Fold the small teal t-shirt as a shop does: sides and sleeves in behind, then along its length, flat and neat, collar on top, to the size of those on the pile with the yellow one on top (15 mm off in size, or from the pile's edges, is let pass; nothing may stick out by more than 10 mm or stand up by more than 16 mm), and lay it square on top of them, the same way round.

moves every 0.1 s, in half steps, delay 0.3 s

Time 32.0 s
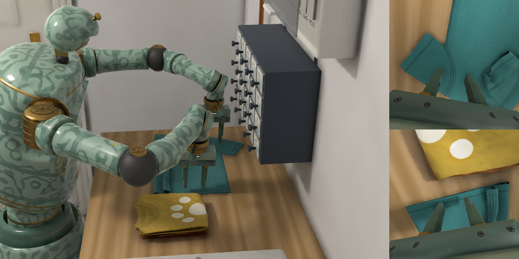C528 R502717575495600499400494492042e469662512 L517716643495600496400495492045e468659695

R498502498 L502500500500500500500 B500500500
hold
hold
hold
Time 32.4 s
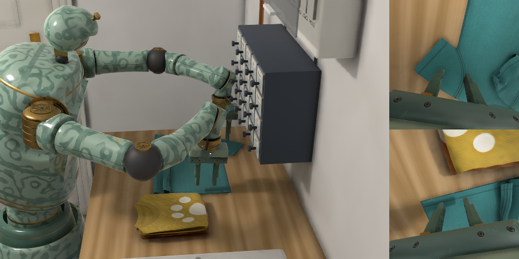C528 R511716577494600499400494492039e471662517 L523715643496599490400495492042e468660693

hold
hold
L500500508
L499500514
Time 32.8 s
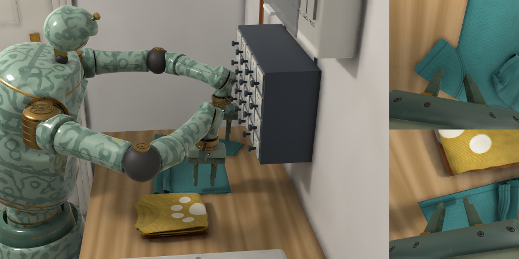C528 R508716576495600499400495492039e471662515 L523715643496599489400495492042e468660693

L499500520
hold
R496498502 L496500498500500500500 B500500500
R488498503 L478498499502500500500
R478498503 L458496508504502500497
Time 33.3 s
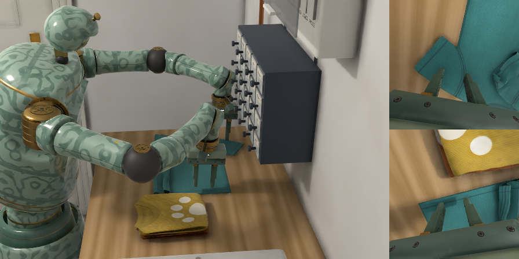C528 R508717576495600499400495492039e470662515 L522715645495599490400495493042e468660694

R472496505500500498500 L449494514504502498500
R470496505500500496497 L447494518504500498500
R470498505 L447496520504500498500
R470502507500500498500 L449502524506500500495
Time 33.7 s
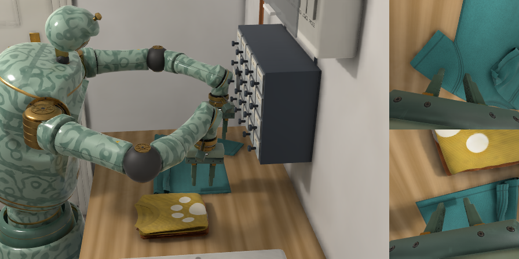C528 R505716577495600499400495492039e470662514 L518715647496600491400495492039e466659701

R474504507 L455504524506500500500
R476506505502500498500 L461506522506500500500
R482506505 L469510519506500498500
R486508505500500498497 L475514517506500498496
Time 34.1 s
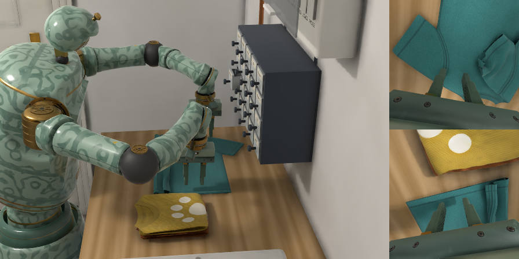C528 R499716578497600499400497492036e469661512 L507715651498600494400497492034e462658710

R488512505500500498500 L481516515
R490514502500500496500 L486516511504500500500
R494514502 L490518506
R496514502 L492518504
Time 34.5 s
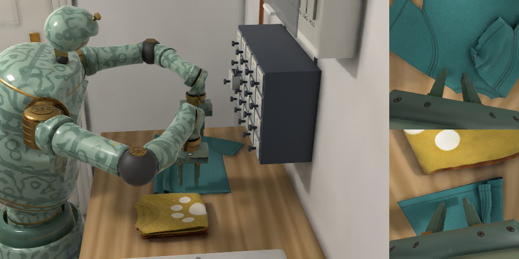C528 R496718579498600500400498493033e468662511 L502717655499600498400499492030e459658714

R498514500 L496518504
R498512500 L498514502
hold
R498504500
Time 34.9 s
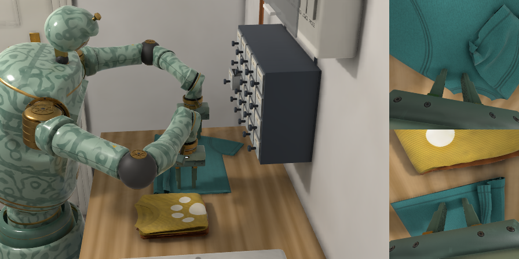C528 R495721579500600500400500493033e468664511 L500721657500600500400500492030e458660715

hold
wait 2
R494504498 L494506500
R488504499 L488506501
R482504499 L482506501
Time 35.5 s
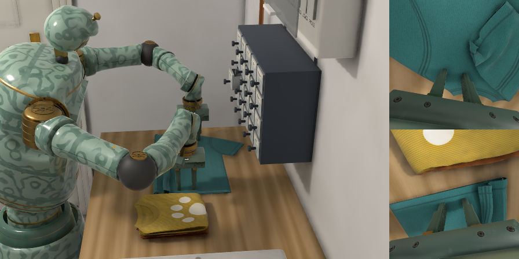C528 R495722579500600500400500493033e468665511 L499722657500600500400500492030e458661715

R480504499 L480506499
R478504497 L478506499
R478504497 L476506499
R478502499 L476506499
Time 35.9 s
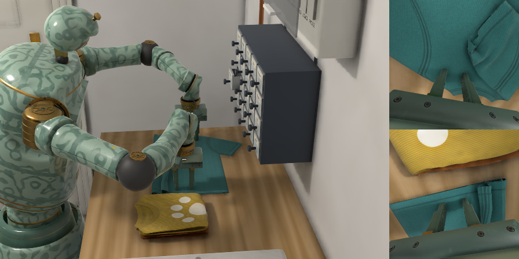C528 R493722579501600500400501493033e467665511 L497722657500600500400500492030e458661716

R478502499 L478506499
R480504499 L482506499
R484504499 L484506499
R490502498
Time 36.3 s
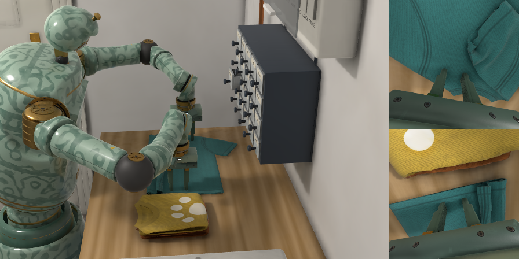C528 R488722579501600500400501493033e466665509 L493722656500600500400500492030e456661718

hold
L496506500
hold
hold
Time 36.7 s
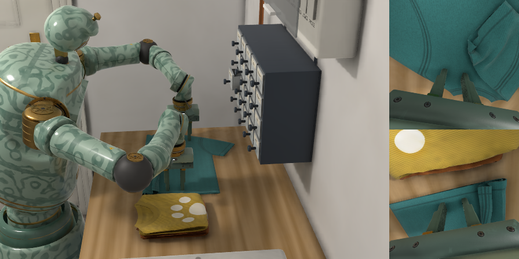C528 R486722579500600500400500493033e466664508 L491722656500600500400500492030e456660719

hold
R492504500 L492506500
R486504499 L486506499
R482502499 L480506499
R480502497 L478506499
R478504497 L476506499
R476504499 L474504497
